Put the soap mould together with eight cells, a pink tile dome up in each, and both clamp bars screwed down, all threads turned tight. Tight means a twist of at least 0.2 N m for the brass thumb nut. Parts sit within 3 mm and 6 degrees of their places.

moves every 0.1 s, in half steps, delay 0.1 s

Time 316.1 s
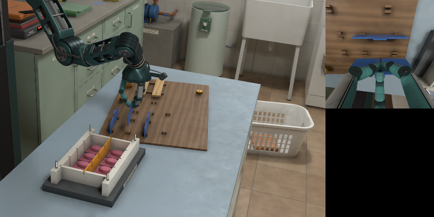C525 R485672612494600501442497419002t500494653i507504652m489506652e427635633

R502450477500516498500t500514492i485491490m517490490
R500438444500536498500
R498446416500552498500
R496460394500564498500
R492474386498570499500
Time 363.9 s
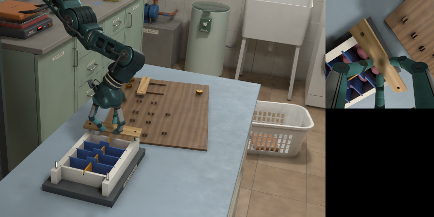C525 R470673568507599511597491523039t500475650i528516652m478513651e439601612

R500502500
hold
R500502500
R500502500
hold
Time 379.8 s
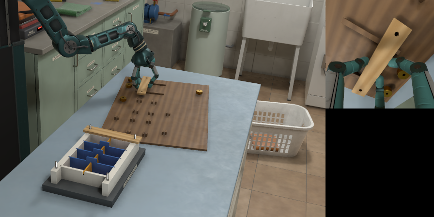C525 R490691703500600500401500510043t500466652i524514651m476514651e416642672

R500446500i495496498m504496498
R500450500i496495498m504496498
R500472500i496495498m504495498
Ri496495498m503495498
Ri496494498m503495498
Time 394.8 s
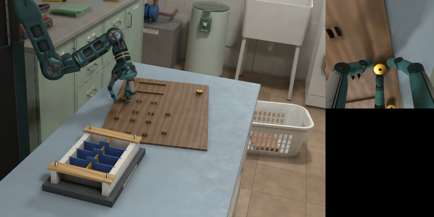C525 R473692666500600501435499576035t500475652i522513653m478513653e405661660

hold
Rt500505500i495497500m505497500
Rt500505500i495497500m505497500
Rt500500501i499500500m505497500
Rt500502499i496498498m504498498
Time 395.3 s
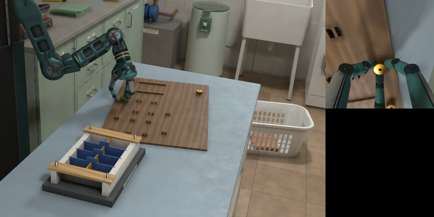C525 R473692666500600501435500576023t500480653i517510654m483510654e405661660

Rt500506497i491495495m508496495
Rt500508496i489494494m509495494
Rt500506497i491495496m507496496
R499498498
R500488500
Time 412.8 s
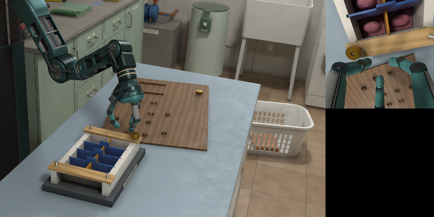C525 R485676580500600499446501584043t500471652i526515653m474515652e424648624

R541498468
R521498453t500499500
R497500451
R474500460
R451500476
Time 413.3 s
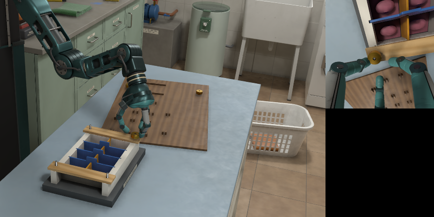C525 R489675570500600500446501584046t500467653i526515653m474515652e428642619

R441502500t500503500
R446502531t500507499
R470500551t500509499
R502500560t500507498
R530500545t500501499
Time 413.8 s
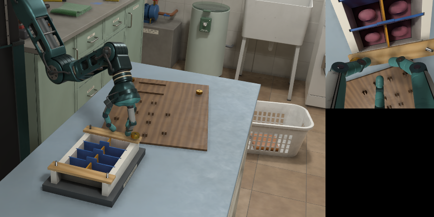C525 R480675575501600499446501584043t500471653i526515653m474515652e422648622

R545502522t500498500
R549500492
R539500469
R524498465
R510498480
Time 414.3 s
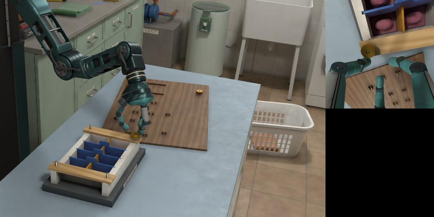C525 R490675575500600500446500584044t500470652i526515653m474515652e429643621

R504500495
hold
hold
R490500480
R479500464
R461500469
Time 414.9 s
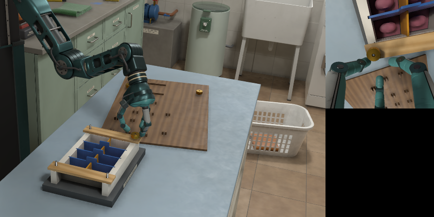C525 R490675573500600499446500584044t500470652i526515653m474515652e429642620

R443500486
R443502516t500505499
R457500543t500509498
R487500557t500509498
R516500553t500504499
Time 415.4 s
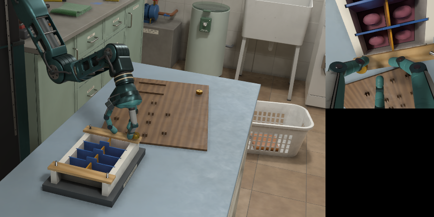C525 R479675573501600499446501584044t500470652i526515653m474515652e422649623

R539504534t500499500
R550502508
R545500480
R532498459
R509498451
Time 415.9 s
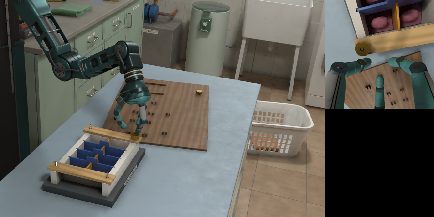C525 R489676577500600500446500584044t500470652i526515653m474515652e428643622

R486498453
R462500468
R442500485
R435502509
R449502539t500509499
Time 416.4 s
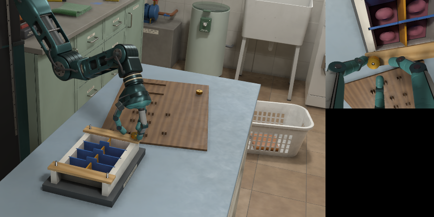C525 R486675569500600499446501584049t500462654i526515653m474515652e426644619

R482500557t500510498
R517500557t500504499
R541502537t500499500
R550502508
R544500478
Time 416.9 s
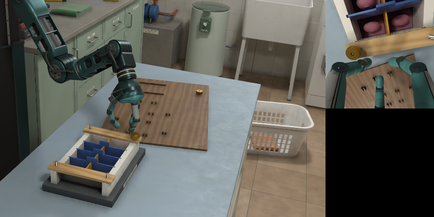C525 R485675580500600499446501584043t500471652i526515653m474515652e425647624

R530498459
R507498451
R486498453
R464500467
R445500475
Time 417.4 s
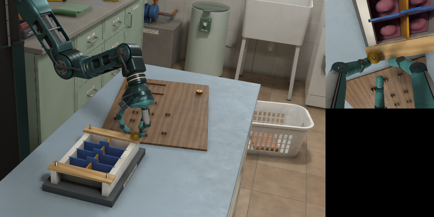C525 R490675572501600501445500584042t500472652i526515653m474515652e429642619

R453500469t500497501
R469500460
R478500462t500502499
hold
R502500503t500502499
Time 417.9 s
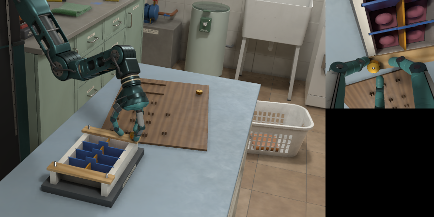C525 R485675565500600500446500584045t500469653i526515653m474515652e426643617

R509502513
R507502510
R503500500500496500500i497498500m502499500
R515500497500480500500t500502499i497498499m502499499
R526502496500466500500t500506499i493496498m506496498
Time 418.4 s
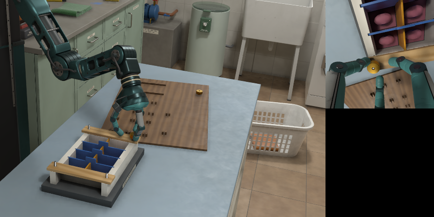C525 R486676567500600499444500583043t500469652i525514653m474515652e427642617

R522502496500474500500t500509497i490494496m510494496
Rt500508498i490495496m510494497
R502500499500498500500t500499501i503502501m498501502
Rt500497502i500500501m496502502
Ri503502502m494504503
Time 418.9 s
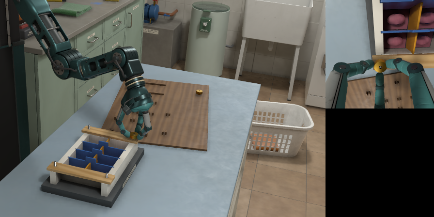C525 R490676566500600499432500574030t500476651i521512651m482511651e428641616

Rt500499501
hold
hold
R498500501
hold
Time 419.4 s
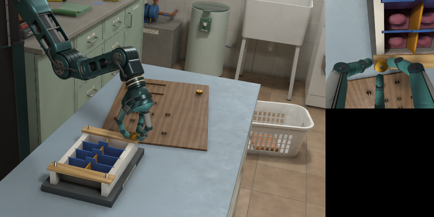C525 R490676566500600499432500574036t500474652i523513653m478513652e428641616

hold
hold
Rt500505500i495497500m504498500
R500500500
Rt500505500m504498500
Rt500505500i500500499m504498500
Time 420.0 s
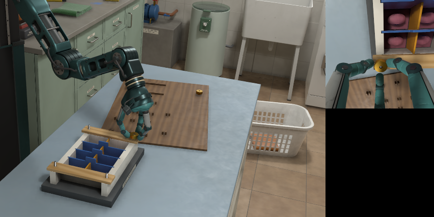C525 R490676566500600499432500574029t500478652i520512653m480511652e428641616

Rt500505500m504498500
Rt500501500m504498500
Rt500499500m504497500
Rm504497500
Rm504497500
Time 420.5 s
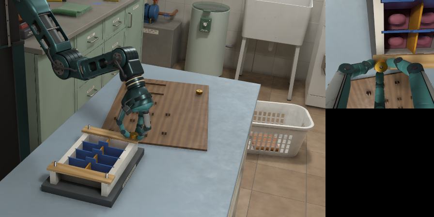C525 R490676566500600499432500574025t500480653i522512652m486508653e428641616

Rm505497500
Rt500502499m501499499
Rt500510496i490494496m510494494
Rt500515493i483490492m516491489
R500500500t500516492i480488489m519489487
R500498500500514500500t500517491i478487487m521488485
R500498500500540500500t500519490i475486485m523487483
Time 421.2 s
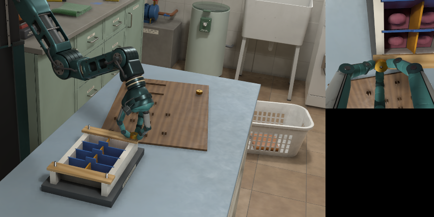C525 R490676566500600499433500574019t500482652i520512652m490506651e428641616

R500498500500558500500t500521489i472484483m526485481
R498498501499566498500t500519490i475486485m522487484
R497498502499568498500t500521489i472484483m524486482
R497498502500568500500t500523487i469482479m526485479
R496498505501570502500
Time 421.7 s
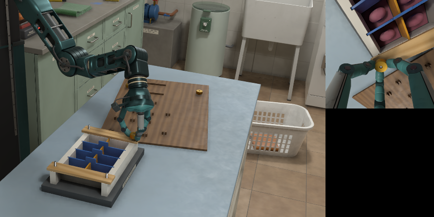C525 R491676566501600500484501599017t500482652i520512652m492505650e434637617

R495498504501570502500m525486480
R490498500500570503500t500525486i471484481m521489484
R486498501501570502500m518490486
R484498502501570502500
R480498502502570503500i476486483m519489483
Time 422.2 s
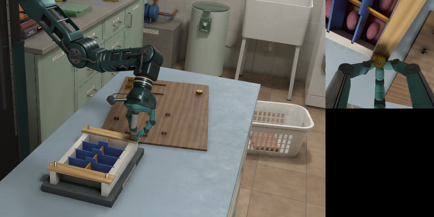C525 R493676566502600499543500591008t500481652i514508650m499501647e442627615

R478498504502570503500
R477498506502570503500
R477498506502556503500t500520488i483490489m515491487
R479498508504530505500
Rt500517490m516491486
